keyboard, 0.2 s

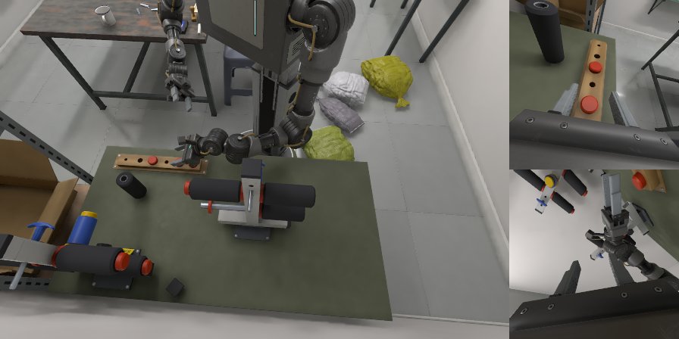R -271 693 631, 27 -15 -95, 57 82 3, 52. L -304 806 470, -83 56 6, 7 0 100, 58. Base. Camera 884, 0 89 45, 100 0 0

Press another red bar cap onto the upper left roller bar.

L> f20 s1
